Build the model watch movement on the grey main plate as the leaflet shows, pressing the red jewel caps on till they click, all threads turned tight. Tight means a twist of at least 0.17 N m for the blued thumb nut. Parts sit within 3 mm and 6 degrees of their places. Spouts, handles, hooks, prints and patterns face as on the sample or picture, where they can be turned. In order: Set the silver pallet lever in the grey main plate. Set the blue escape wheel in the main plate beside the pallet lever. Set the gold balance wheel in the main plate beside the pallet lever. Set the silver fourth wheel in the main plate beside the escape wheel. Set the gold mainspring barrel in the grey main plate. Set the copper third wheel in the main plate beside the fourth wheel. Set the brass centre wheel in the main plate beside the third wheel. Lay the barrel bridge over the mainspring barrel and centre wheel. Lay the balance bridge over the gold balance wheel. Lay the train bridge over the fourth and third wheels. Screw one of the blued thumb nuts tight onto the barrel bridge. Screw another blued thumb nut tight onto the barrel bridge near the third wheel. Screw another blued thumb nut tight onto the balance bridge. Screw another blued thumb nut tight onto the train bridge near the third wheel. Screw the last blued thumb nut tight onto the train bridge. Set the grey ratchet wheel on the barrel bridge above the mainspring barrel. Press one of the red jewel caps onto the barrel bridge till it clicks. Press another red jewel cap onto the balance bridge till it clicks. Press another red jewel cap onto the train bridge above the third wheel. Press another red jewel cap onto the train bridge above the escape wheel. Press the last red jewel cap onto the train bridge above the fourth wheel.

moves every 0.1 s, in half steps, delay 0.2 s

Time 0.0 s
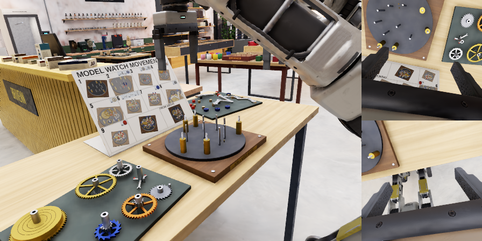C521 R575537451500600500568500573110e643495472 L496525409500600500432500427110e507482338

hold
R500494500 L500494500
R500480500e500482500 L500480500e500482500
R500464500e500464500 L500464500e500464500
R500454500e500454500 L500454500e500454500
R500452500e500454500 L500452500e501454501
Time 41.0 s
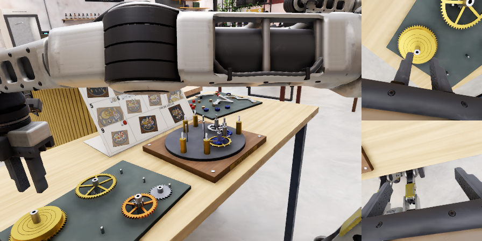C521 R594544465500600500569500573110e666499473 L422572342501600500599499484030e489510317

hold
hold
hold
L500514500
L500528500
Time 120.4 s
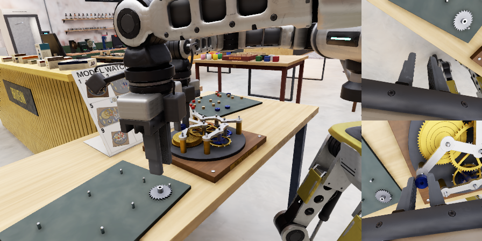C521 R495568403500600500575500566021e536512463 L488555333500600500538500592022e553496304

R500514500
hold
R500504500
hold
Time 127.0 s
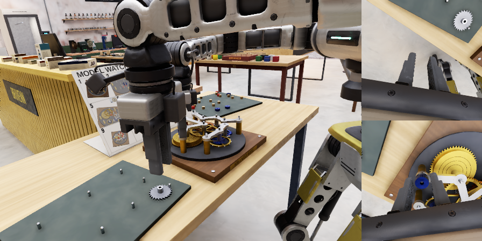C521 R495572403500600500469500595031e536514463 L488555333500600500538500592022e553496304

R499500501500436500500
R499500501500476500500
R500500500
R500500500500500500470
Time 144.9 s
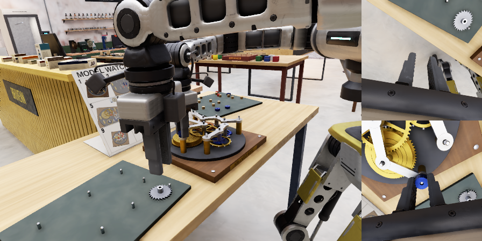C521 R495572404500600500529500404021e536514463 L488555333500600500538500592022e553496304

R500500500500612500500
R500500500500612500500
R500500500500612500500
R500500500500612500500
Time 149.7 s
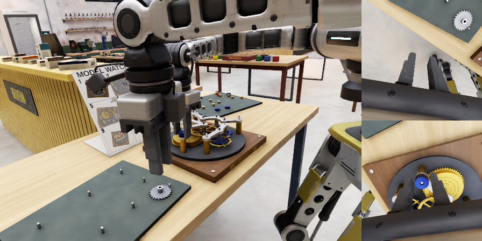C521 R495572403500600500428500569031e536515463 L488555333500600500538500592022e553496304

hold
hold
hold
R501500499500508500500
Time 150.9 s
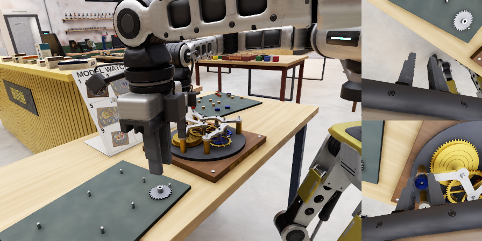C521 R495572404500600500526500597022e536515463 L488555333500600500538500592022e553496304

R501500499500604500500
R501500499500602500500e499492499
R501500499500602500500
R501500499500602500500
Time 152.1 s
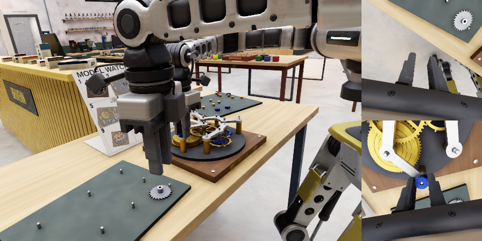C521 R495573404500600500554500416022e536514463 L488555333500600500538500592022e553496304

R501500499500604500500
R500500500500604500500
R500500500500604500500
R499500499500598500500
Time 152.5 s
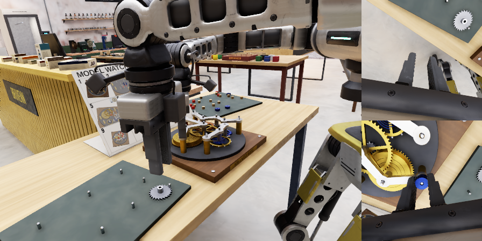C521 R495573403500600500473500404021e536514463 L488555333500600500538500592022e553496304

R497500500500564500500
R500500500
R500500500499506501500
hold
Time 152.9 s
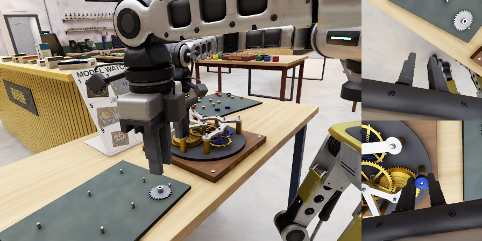C521 R495573403500600500439500420022e536514463 L488555333500600500538500592022e553496304

hold
R500500500500536500500
R500500500500574500500
R500500500500588500500
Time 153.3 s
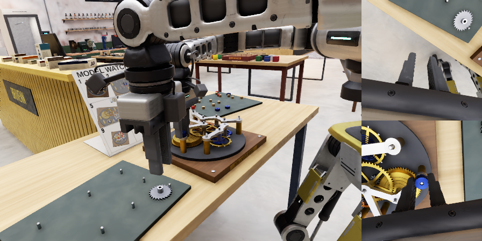C521 R495573403500600500431500427022e536514463 L488555333500600500538500592022e553496304

R500500500500582500500
R500500500500552500500
R500500500500522500500
hold
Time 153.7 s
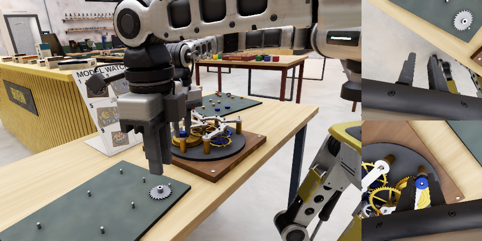C521 R495573403500600500404500473022e536514463 L488555333500600500538500592022e553496304

hold
R501500501500500500510
R501500501500500500509
hold
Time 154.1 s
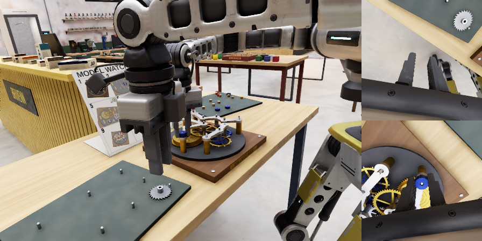C521 R495573403500600500403500474026e536514463 L488555333500600500538500592022e553496304

hold
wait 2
R499478501
R502456504
R507454515500496500500
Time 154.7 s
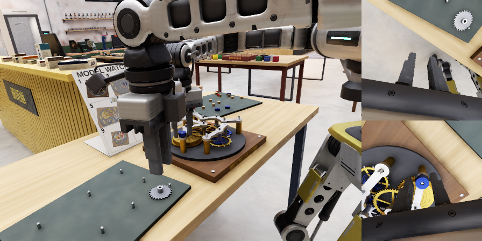C521 R495572403500600500403500474031e536513463 L488555333500600500538500592022e553496304

R513466532500490500500
R518482553500480500500
R526494572501472499500
R532500583501466499500e523496586
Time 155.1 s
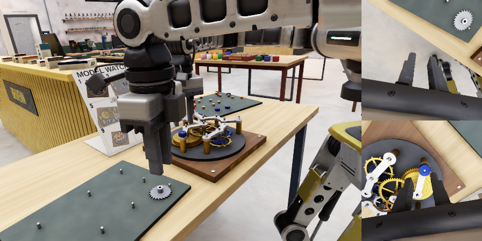C521 R498563410499600500406499466031e537509471 L488555333500600500538500592022e553496304

R535500591500464500500e530492590
R536500595499464499500
R536500595500464497500
R536500595501464499500
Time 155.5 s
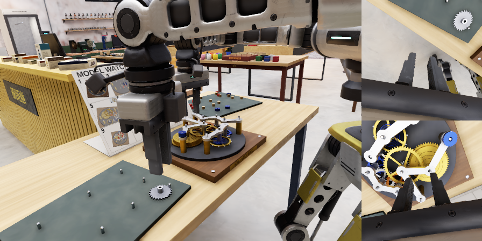C521 R504563427499600500416499446031e544508491 L488555333500600500538500592022e553496304

R536500595500464500500
R536500595500464500500
R536500595501464499500
R536500593501464499500
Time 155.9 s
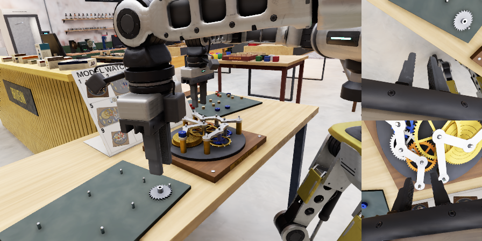C521 R513563450500600499436499423031e556510509 L488555333500600500538500592022e553496304

R536500593500464500500
R536500595500462500500
R536500595501462499500
R536500595501464499500
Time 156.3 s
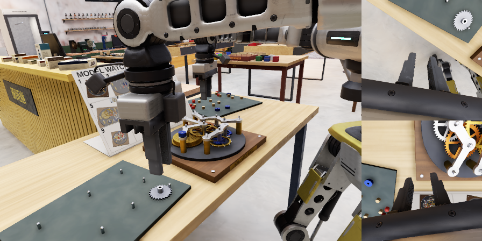C521 R520563468500600499456499410031e573511522 L488555333500600500538500592022e553496304

R535500591500464500500
R530504579500464500500
R526508566500466500500
R520516558501468499500
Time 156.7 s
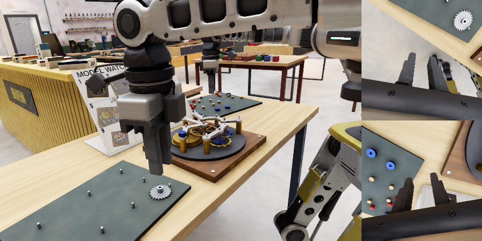C521 R528563488500600499482499402031e590513529 L488555333500600500538500592022e553496304

R520528552503470500500
R517556543500470500500
R513578532500472500500
R506574517500478500500
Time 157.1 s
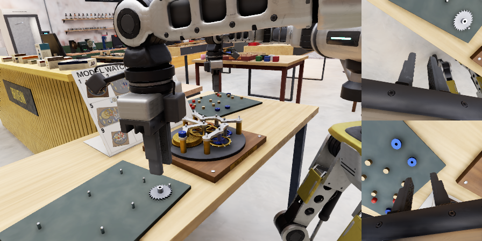C521 R533571501500600500509500400031e599514531 L488555333500600500538500592022e553496304

R503554506500484500500
R500528500
hold
hold
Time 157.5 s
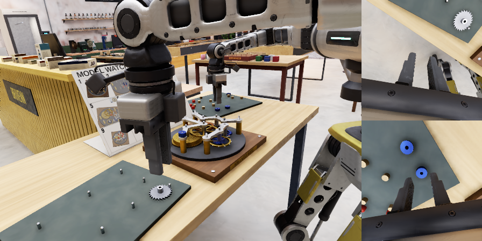C521 R534582504500600500521500402031e600515531 L488555333500600500538500592022e553496304

hold
hold
R500518500
R500536500
R500538500500498500500
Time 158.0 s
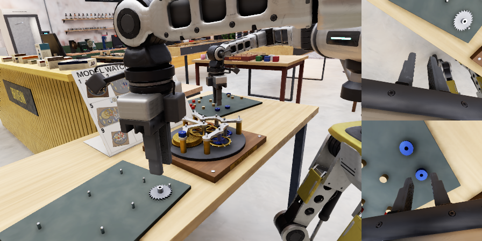C521 R534584503500600500521500402031e599516531 L488555333500600500538500592022e553496304

R500528500
R501514501
hold
hold
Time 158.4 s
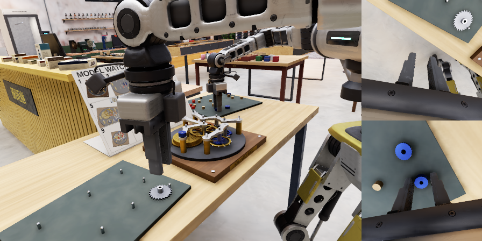C521 R534590503500600500522500402031e598516531 L488555333500600500538500592022e553496304

R500500500500500500470
hold
hold
hold
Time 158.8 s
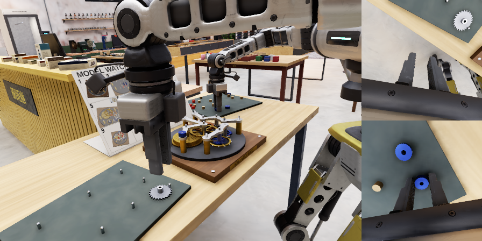C521 R534590504500600500522500402022e598516531 L488555333500600500538500592022e553496304

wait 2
R500474500
R499446499
R496420493
R491408483
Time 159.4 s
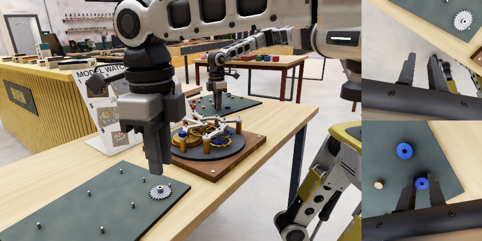C521 R534585504500600500521500402022e599516531 L488555333500600500538500592022e553496304

R485418472
R479438464500498500500e464486494 Le500500500
R481464468500484500500
R484480476500470500500
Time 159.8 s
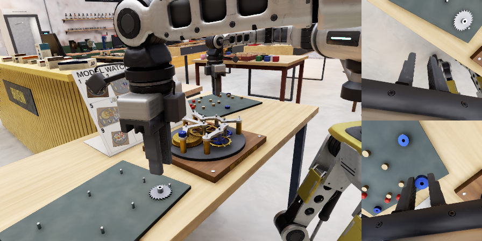C521 R531568498500600500522500402022e596514530 L488555333500600500538500592022e553496304

R488492478500462500500
R487492476500462500500
R484494471500462500500
R481496468500462500500
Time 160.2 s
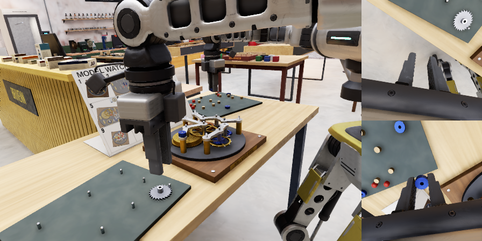C521 R528564493500600500546500411022e590512529 L488555333500600500538500592022e553496304

R478498462500462500500
R475498457500462500500
R473500455499462501500
R473500455499462501500
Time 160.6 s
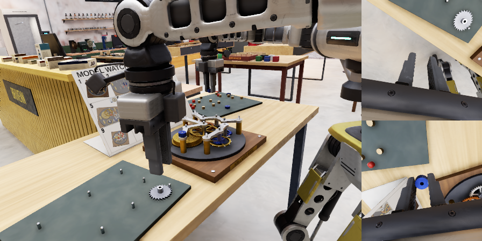C521 R523564483500600500572500431022e582512526 L488555333500600500538500592022e553496304

R475500454500462500500
R475500454500462500500
R475500457500462500500e458492474
R475500457500462500500
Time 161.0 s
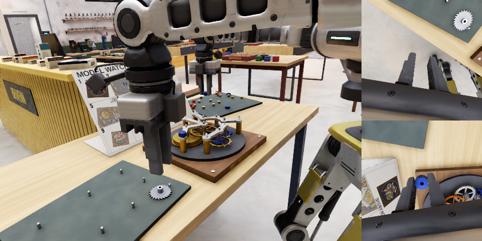C521 R517564474500600500589500454022e572512522 L488555333500600500538500592022e553496304

R473498455499462501500
R475500454499462501500
R475500454500462500500
R473500455500462500500
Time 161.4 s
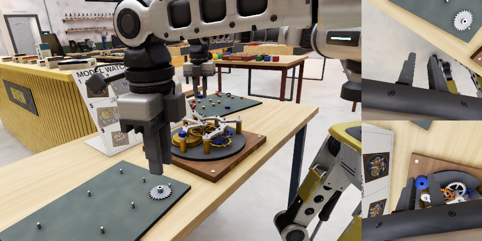C521 R512564465500600500598500478022e564511516 L488555333500600500538500592022e553496304

R473500455500462500500
R475500457500462500500
R476500455500462500500
R475500457499464501500
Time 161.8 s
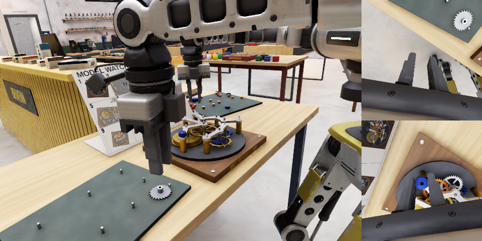C521 R506564455500600500600500507022e555511508 L488555333500600500538500592022e553496304

R478500462500464503500
R482500469501462501500
R484502473500462500500
R484504473500464500500
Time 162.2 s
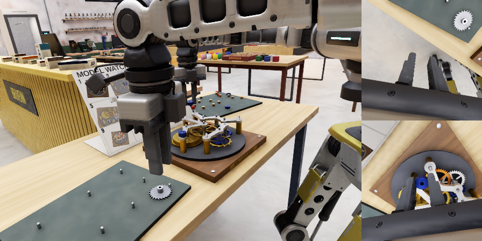C521 R502564447500600500594500535022e550511501 L488555333500600500538500592022e553496304

R484514471500472500500
R484522471500480500500
R490516482
R496506493499496501500
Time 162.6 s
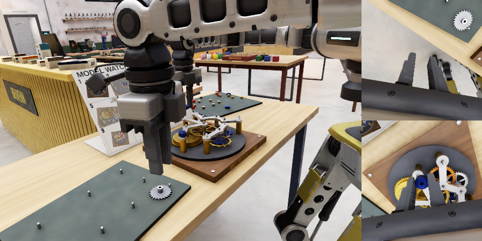C521 R498567441500600500584500554022e546512495 L488555333500600500538500592022e553496304

R500500500
R501500501500500500500
R500500500
R500506500
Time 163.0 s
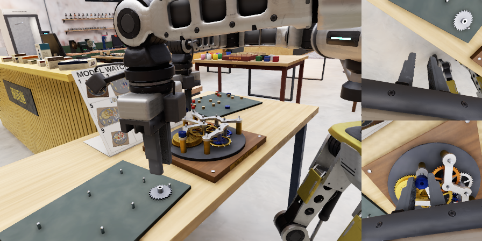C521 R498567440500600500583501556022e546513494 L488555333500600500538500592022e553496304

R500514500
R500516500
R500514500
R500508500
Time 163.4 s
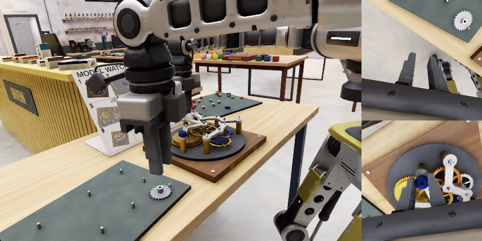C521 R498570440500600500583500556022e545514494 L488555333500600500538500592022e553496304

hold
hold
R500504500
R500508500500506500500e497498500
R500506500500546500500e499496499
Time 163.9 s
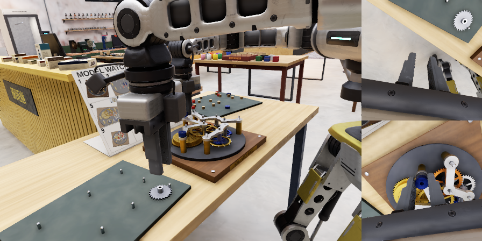C521 R498571440500600500583500556022e545514494 L488555333500600500538500592022e553496304

R500502500500588500500
R500502500500606500500
R501502499500610500500
R501502499500612500500
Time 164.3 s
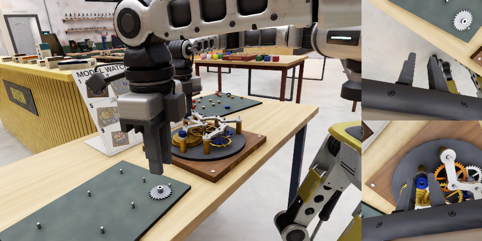C521 R498572440500600500600500506022e545514494 L488555333500600500538500592022e553496304

R501502499500612500500
R501502499500612500500e500496503
R501502499500612500500
R501502499500610500500
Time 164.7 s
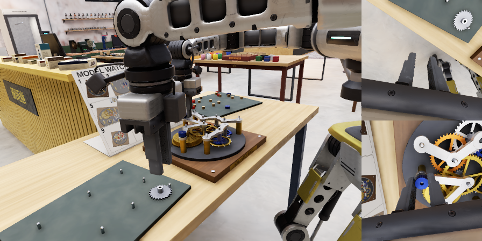C521 R498572440500600500571500430022e545514494 L488555333500600500538500592022e553496304

R501502499500610500500
R501502499500612500500
R501502499500612500500
R501502499500610500500e500494500 Le500502500
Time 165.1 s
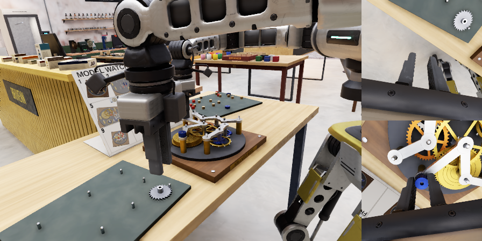C521 R498572440500600500496500400022e545514494 L488555333500600500538500592022e553496304

R500502500500610500500
R500502500500612500500
R500502500500612500500
R500502500500612500500
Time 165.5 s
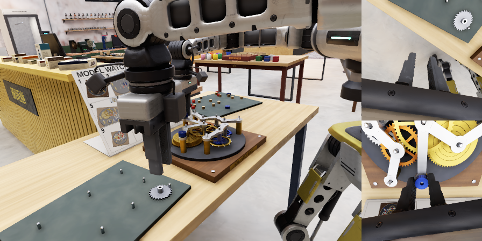C521 R498572440500600500431500428022e545513494 L488555333500600500538500592022e553496304

R500502500500612500500
R500502500500612500500
R500502500500604500500
R500502500500564500500
